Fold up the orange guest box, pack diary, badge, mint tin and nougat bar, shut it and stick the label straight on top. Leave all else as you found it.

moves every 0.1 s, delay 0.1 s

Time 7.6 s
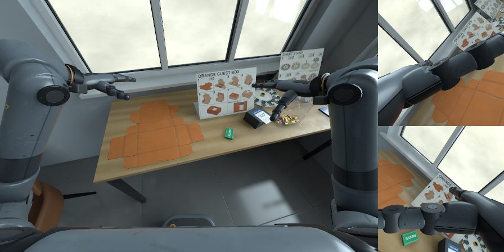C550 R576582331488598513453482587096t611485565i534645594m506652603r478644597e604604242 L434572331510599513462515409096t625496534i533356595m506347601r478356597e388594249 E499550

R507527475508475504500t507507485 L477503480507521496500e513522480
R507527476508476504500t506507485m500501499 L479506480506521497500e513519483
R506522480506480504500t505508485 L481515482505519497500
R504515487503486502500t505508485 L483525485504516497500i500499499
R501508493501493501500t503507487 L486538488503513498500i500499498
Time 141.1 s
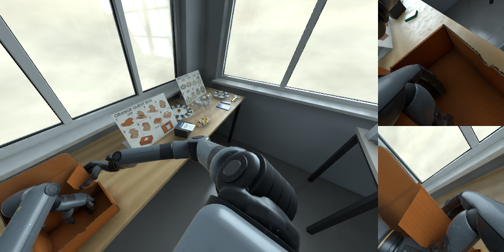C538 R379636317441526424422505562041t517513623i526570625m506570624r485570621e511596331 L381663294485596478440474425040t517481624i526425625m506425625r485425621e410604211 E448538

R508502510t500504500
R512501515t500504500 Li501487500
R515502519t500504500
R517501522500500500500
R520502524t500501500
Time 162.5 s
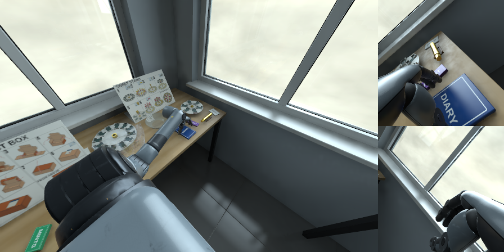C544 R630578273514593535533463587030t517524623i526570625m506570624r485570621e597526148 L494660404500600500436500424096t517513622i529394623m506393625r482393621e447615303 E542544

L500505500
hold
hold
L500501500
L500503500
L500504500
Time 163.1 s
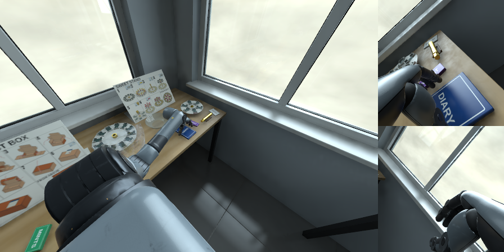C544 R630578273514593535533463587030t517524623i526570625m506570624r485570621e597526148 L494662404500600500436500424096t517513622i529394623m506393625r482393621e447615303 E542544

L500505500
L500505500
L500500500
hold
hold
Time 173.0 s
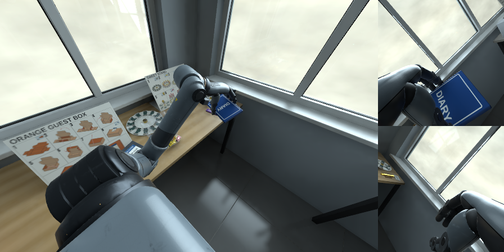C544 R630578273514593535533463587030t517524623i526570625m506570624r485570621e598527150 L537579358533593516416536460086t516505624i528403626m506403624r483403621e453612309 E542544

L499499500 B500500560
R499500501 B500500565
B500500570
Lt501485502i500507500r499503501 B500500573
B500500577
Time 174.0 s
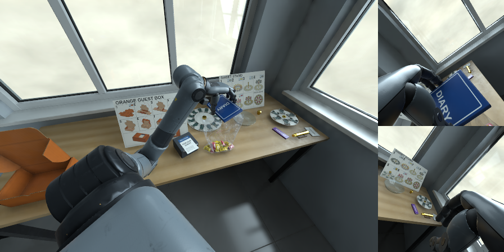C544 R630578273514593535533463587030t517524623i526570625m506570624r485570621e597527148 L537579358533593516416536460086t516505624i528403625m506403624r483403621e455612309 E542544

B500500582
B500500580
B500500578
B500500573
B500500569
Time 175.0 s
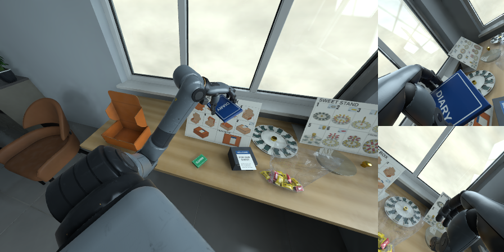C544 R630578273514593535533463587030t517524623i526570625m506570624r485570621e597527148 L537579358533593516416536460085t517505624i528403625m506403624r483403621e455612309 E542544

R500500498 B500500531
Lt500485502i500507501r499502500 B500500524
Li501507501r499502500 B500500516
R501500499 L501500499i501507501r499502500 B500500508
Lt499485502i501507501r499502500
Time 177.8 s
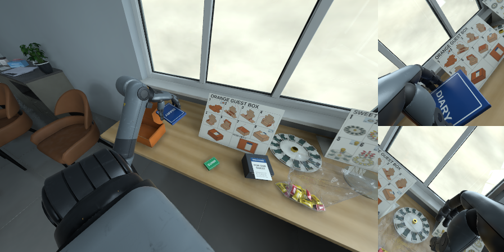C544 R630578273514593535533463587030t517524623i526570625m506570624r485570621e597526148 L471596370515598511432518429085t516505624i528404625m506403624r483403621e430616287 E542544

L444514509496491504500i501507501r499502500
L444514510497492504500i501507501r499502500
L444516510497492504500i501507501r499502500e490495496
L446519509497492504500i501507501r499502500
L451525509497492504500i501507501r499502500
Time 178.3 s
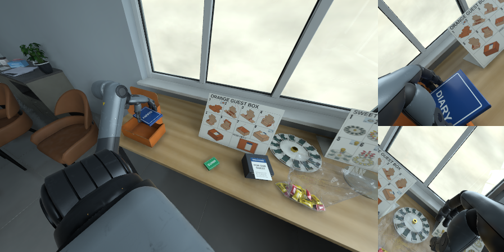C544 R630578273514593535533463587030t517524623i526570625m506570624r485570621e597526148 L440605375507600506443509418085t516505624i528404625m506403624r483403621e424613284 E542544

L456533508497493503500i501507501r499502501
L460540507498494503500i501507501r499503501
L464545506498494503500i501507501r499502501
L470543505498495503500i501507501r498501500
L478533503499497502500i501507501r498501500
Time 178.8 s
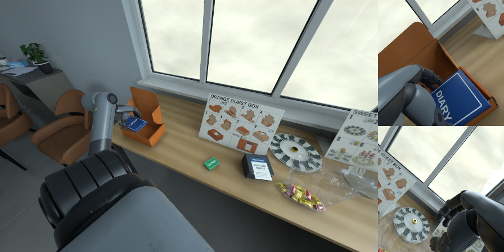C544 R630578273514593535533463587030t517524623i526570625m506570624r485570621e597526148 L417625379502600501453502412085t516505624i528404625m506403624r483403622e422613280 E542544

L486520502500498502500i501507501r498501500
Li501507501r498501500
L500501500i501507501r498502500
Lt501485502i501507501m500506500r498502500
Li501507501r498502500
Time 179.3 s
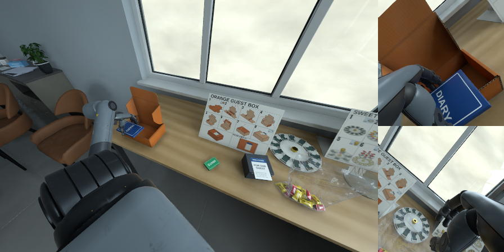C544 R630578273514593535533463587030t517524623i526570625m506570624r485570621e597527148 L412633380500600500455500411085t516505624i528404625m506403624r483403621e422614279 E542544

L504499505i501507501r498502500
L509500514i501507501r498502500
L516503525500499500500i501507501r498502500
L522507534i501507501r498502501
L521516533i501507501r498502501
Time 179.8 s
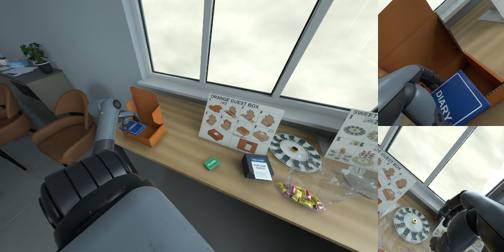C544 R630578273514593535533463587030t517524623i526570625m506570624r485570621e597527148 L417634388500600500456500410085t517505624i528404625m506403624r483403621e424612287 E542544

L515528524i501507501r498502501
L509539514i501507501r498501500
L504548507i501508501r498501500
L502545502i501508501r498501500
L501533500i501507501r498501500
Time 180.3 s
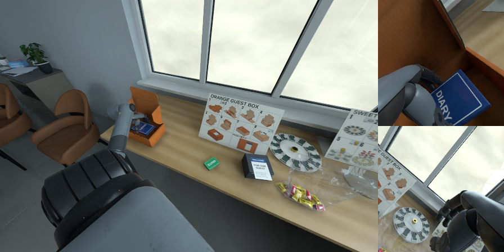C544 R630578273514593535533463587030t517524623i526570625m506570624r485570621e597526148 L423655398500600500456500410085t517505624i528404625m506403624r483403622e429614291 E542544

L501521499i501507502r498501500
L500512499i501507502r498501500e506503500
L499506499i501508501r498502500
L500502500i501508501r498502500
Li501508501r498502500
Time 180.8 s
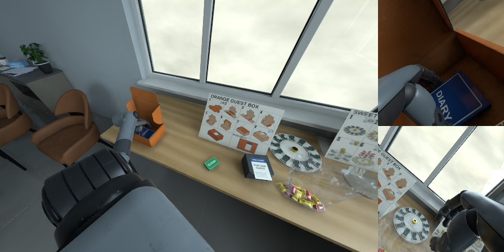C544 R630578273514593535533463587030t517524623i526570625m506570624r485570621e597527148 L423662398500600501456501410085t517505624i528403625m506403624r483403621e431615291 E542544

Li501508501r498502500
Li501508501r498502501
Lt500493501i501504501m500503500r499501500
Lt500499500i500499500m500501500r500500501
Lt500501500m500499500r500499500
Lt500501500i500498500m500498500r500498500
Lt500501500i500498500m500497500r500497500
Lt500502500i500497500m500497500r500497500
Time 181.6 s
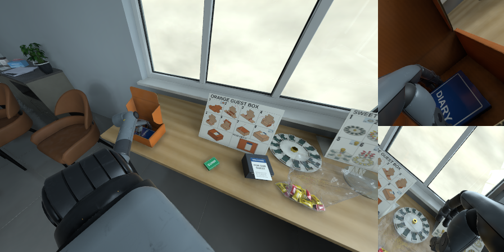C544 R630578273514593535533463587030t517524623i526570625m506570624r485570621e597527148 L423662398500600501456501410090t517508623i528401625m506402624r483401622e431615291 E542544

Lt500505499i501495499m500490500r499493500
Li500495499m500492501
Lm500494500
Li500498499
hold
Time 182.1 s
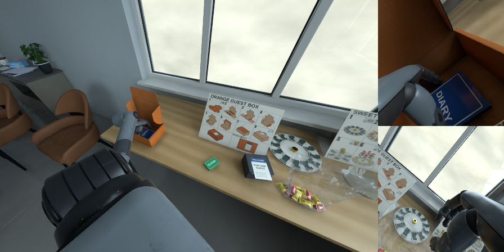C544 R630578273514593535533463587030t517524623i526570625m506570624r485570621e597527148 L423662398500600501456501410096t516513622i529397624m506393624r482394622e431615291 E542544

Lm500501500
L500497500
L500491500
L499477499
L499457498
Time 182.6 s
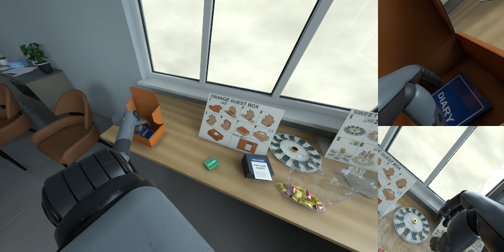C544 R630578273514593535533463587030t517524623i526570625m506570624r485570621e597527148 L423657397500600501456501410096t516513622i529399625m506394624r482394622e430615291 E542544

L497446495
L494447489
L489460479
L483475466
L481480462
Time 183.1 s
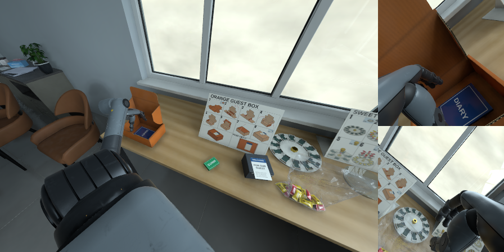C544 R630578273514593535533463587030t517524623i526570625m506570624r485570621e597527148 L418634388500600501456501410096t516513622i529399625m506394624r482394622e424613285 E542544

L484473468
L499468478500501499500e496499492
L521468487501504498500
L539471492502506497500
L550477493502508496500
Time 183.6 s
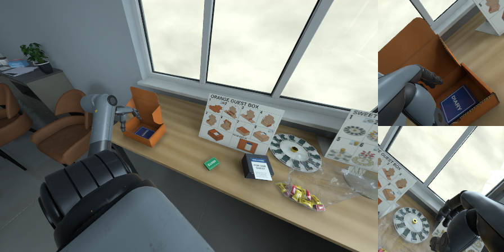C544 R630578273514593535533463587030t517524623i526570625m506570624r485570621e597527148 L426617377503600504450505413096t516513622i529399625m506394624r482394622e423614279 E542544

L555480491502509496500
L556480491503509496500
L555480491503508496500
L555481491503509496500
L555481491503509496500
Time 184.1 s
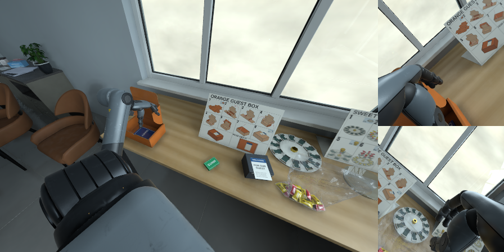C544 R630578273514593535533463587030t517524623i526570625m506570624r485570621e597527148 L453607372510599508439512422096t516513622i529399625m506394624r482394622e429617281 E542544

L555481491503509496500e515505511
L555480491503509496500
L554480491503508496500
L555481491504508496500
L554481491504509496500
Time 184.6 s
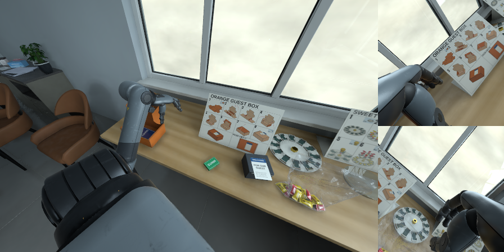C544 R630578273514593535533463587030t517524623i526570625m506570624r485570621e597527148 L484597367518598512428521434096t516513622i529399625m506394624r482394622e436618288 E542544

L555480491504509496500
L555481492503508496500
L555481492503508496500e522497521
L555481491504509496500e524496521
L555480490504509495500e524495521
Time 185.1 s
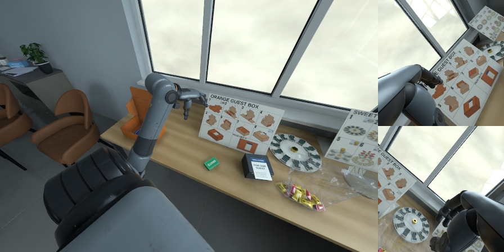C544 R630578273514593535533463587030t517524623i526570625m506570624r485570621e597526148 L517585362527595515419531450096t516513622i529399625m506394624r482394622e447617300 E542544

L554480491503509495500e525493522
L548483492503508496500e524492519
L537487494503506497500
L523492496
L509497498
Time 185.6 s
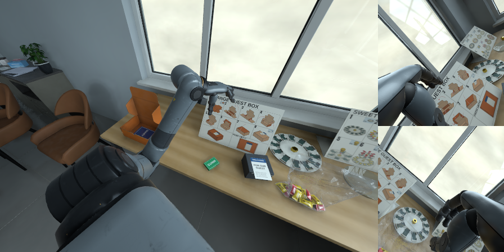C544 R630578273514593535533463587030t517524623i526570625m506570624r485570621e596527148 L538578358533593516416537460096t516513622i529399625m506394624r482394622e457613309 E542544

L501499500500501499500
hold
hold
hold
hold
B500500495
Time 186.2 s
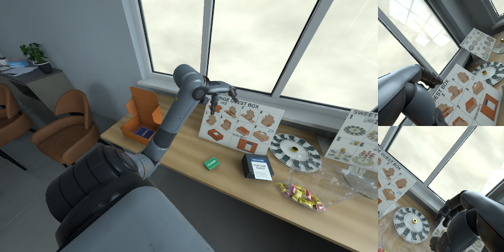C544 R630578273514593535533463587030t517524623i526570625m506570624r485570621e597527148 L538578358534593516416537460096t516513622i529399625m506394624r482394622e458613309 E542544

B500500487
B500500477
R501500499 L501500499 B500500469
R501500498 B500500461
L501500499 B500500453
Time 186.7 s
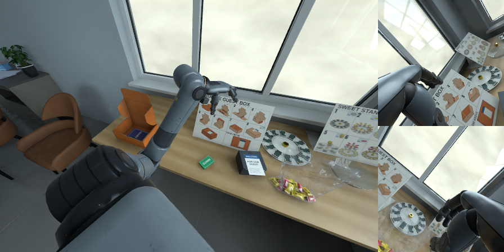C544 R630578272514593535533463587030t517524623i526570625m506570624r485570621e598526150 L538578358534593516416538460096t516513622i529399625m506394624r482394622e456613308 E542544

R500500499 B500500447
B500500441
B500500436
R500500499 L501499499 B500500430
L501499499 B500500426
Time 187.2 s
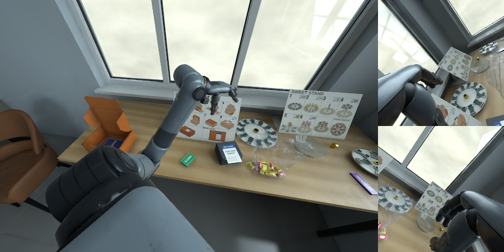C544 R630578272514593535533463587030t517524623i526570625m506570624r485570621e596526148 L538578358534593516416537460096t516513622i529399625m506394624r482394622e458613309 E542544

R500500499 B500500421
B500500419
B500500418
B500500418
L500500500 B500500417
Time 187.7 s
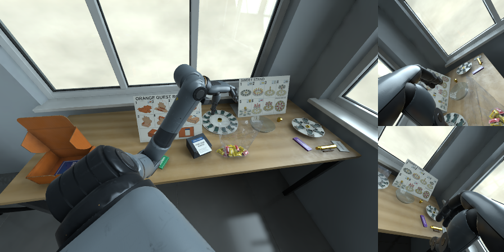C544 R630578272514593535533463587030t517524623i526570625m506570624r485570621e596526148 L538578358534593516416537460096t516513622i529399625m506394624r482394622e458613309 E542544

B500500417
B500500419
B500500422
B500500428
B500500433
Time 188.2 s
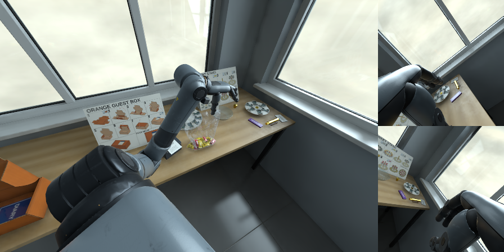C544 R630578272514593535533463587030t517524623i526570625m506570624r485570621e596526148 L538578358534593516416537460096t516513622i529399625m506394624r482394622e458613309 E542544

B500500438
B500500442
L499500500 B500500450
B500500457
R499499501 B500500466
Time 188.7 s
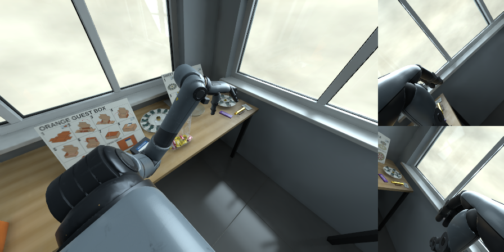C544 R630578272514593535533463587030t517524623i526570625m506570624r485570621e596526148 L538578358534593516416537460096t516513622i529399625m506394624r482394622e458613309 E542544

B500500474
L498500501 B500500481
R500500501 B500500489
R500500501
L499500500
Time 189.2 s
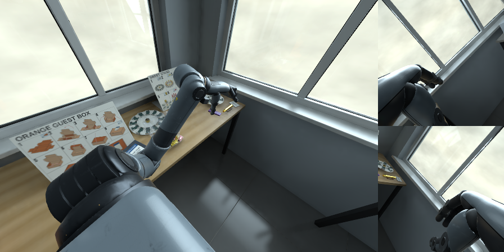C544 R630578273514593535533463587030t517524623i526570625m506570624r485570621e596526148 L538578358534593516416537460096t516513622i529399625m506394624r482394622e458613309 E542544

R499500501
hold
L500500500
hold
hold
B502500500
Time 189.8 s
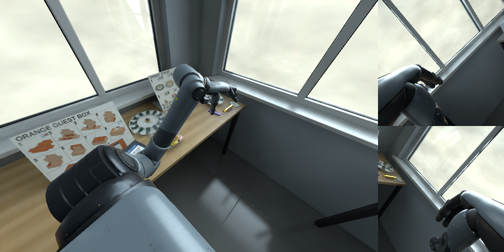C544 R630578273514593535533463587030t517524623i526570625m506570624r485570621e597527148 L538578358534593516416537460096t516513622i529399625m506394624r482394622e458613309 E542544

B507500500
B516500500
B525500500
B534500500
B541500500
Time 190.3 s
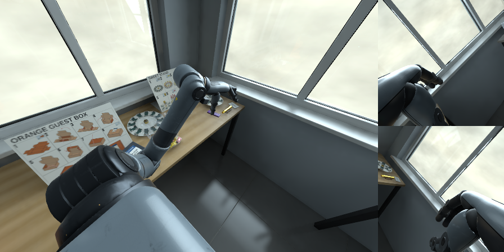C544 R630578273514593535533462587030t517524623i526570625m506570624r485570621e597527149 L538577358534593516416538460096t516513622i529399625m506394624r482394622e458613309 E542544

B548500499
B554500499
B560500500
B564500500
B567500500
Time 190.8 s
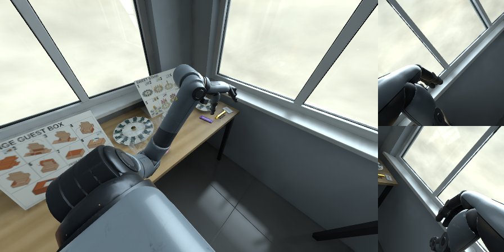C544 R630578273514593535533462587030t517524623i526570625m506570624r485570621e600527151 L538578358534593516416538460096t516513622i529399625m506394624r482394622e461613312 E542544

B569500500
B569500500
B569500500
B567500500
B564500500
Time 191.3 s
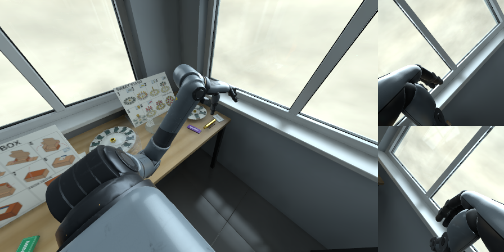C544 R630578273514593535533463587030t517524623i526570625m506570624r485570621e599527151 L538578358534593516416537460096t516513622i529399625m506394624r482394622e460613312 E542544

B560500500
B556500500
B550500500
B543500500
B535500500
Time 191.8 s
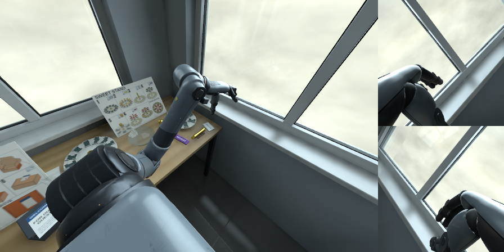C544 R630578273514593535533463587030t517524623i526570625m506570624r485570621e598527149 L537578358534593516416537460096t516513622i529399625m506394624r482394622e459613310 E542544

B526500500
B518500500
B509500500
hold
hold
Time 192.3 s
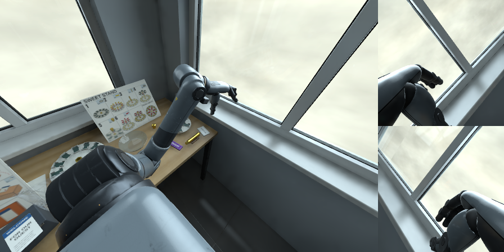C544 R630578273514593535533463587030t517524623i526570625m506570624r485570621e596527148 L537578358534593516416537460096t516513622i529399625m506394624r482394622e457613308 E542544

hold
hold
hold
hold
hold
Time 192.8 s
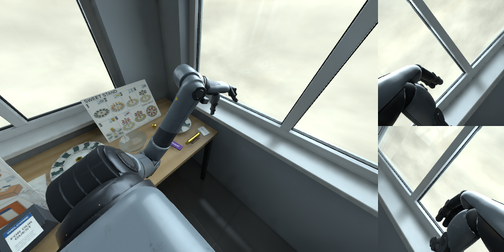C544 R630578273514593535533463587030t517524623i526570625m506570624r485570621e597527148 L538578358534593516416537460096t516513622i529399625m506394624r482394622e457613309 E542544

hold
hold
hold
hold
hold
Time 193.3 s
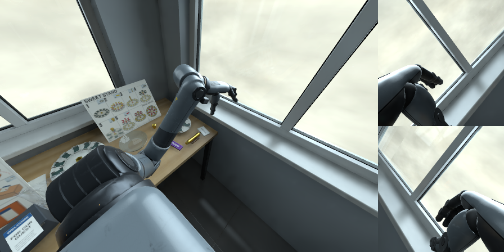C544 R630578273514593535533463587030t517524623i526570625m506570624r485570621e597527148 L538578358534593516416537460096t516513622i529399625m506394624r482394622e458613309 E542544

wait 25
Lm500501500
Lm500515500r501507501
Lm500546486r503535496
Lm500555466r505561472
Lm500544454r504554452
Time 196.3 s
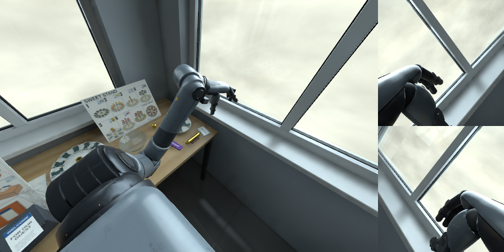C544 R630578273514593535533463587030t517524623i526570625m506570624r485570621e597527148 L538578358534593516416537460079t516513622i529399625m506436612r485430617e458613309 E542544

Lm500520464r502530451
hold
Lm500502494
Lr500500496
Lr500500498
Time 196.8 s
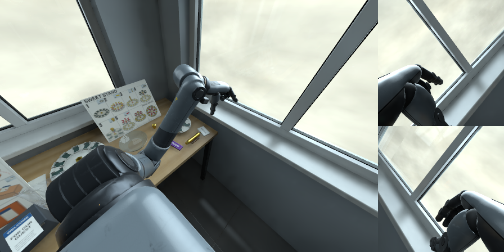C544 R630578273514593535533463587030t517524623i526570625m506570624r485570621e597527148 L538578358534593516416538460069t516513622i529399625m506456576r487459568e458613309 E542544

L498505505499499501500t501488502i500503500
L494513513498498503500t500488502i499509500
L490523524497497505500t500487501i499509499
L486534534496496506500t500492499i500507499
L483540540496495507500t500496500i500504497
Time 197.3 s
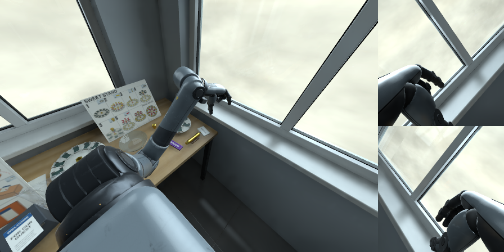C544 R630578273514593535533463587030t517524623i526570625m506570624r485570621e597527148 L532590370526596512416528454048t517498623i528410625m506456575r487459567e455613309 E542544

L481542542495494508500t500496497
L482541541495494508500t500495500i500504500m500500499r500500499
L482541541496494508500t500499498i500501498r500501500
L484542540496495508500t500498500i500503499
L486545538497495507500t500494500i500507499m500500498r500500498
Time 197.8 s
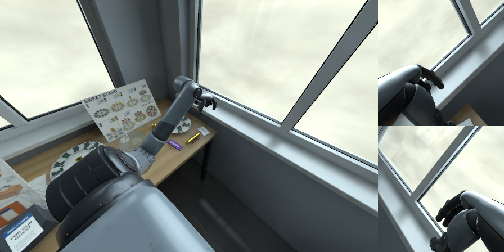C544 R630578273514593535533463587030t517524623i526570625m506570624r485570621e597527148 L523611390512599505418513445043t517494622i527414623m506456575r487460567e453609313 E542544

L490548534498496506500t500501498i500499499m500500501r500499500
L494552529498497504500t500503498i500497499m500500501
L497554524499498503500r500500501
L501557519t500502500
L503551514501499501500
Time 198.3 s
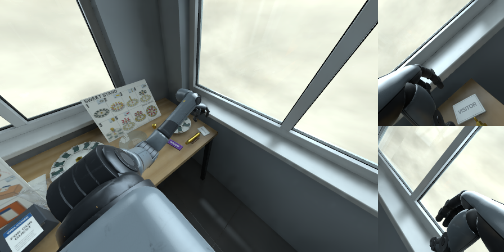C544 R630578273514593535533463587030t517524623i526570625m506570624r485570621e597527148 L520642406504600501420504440044t517495620i527413622m506456575r487460566e457608315 E542544

L504541508
L504525503
L502510500
hold
hold
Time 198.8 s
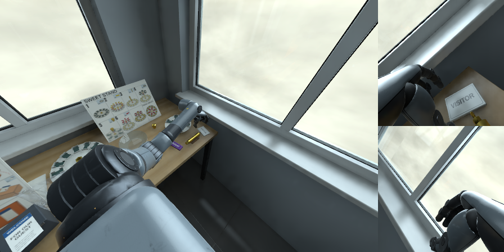C544 R630578273514593535533463587030t517524623i526570625m506570624r485570621e597527148 L521651408504600502420504440044t517495621i527413622m506456575r487460566e459608315 E542544

L501500500
L502503500
L504507501
L505512502
L506518503
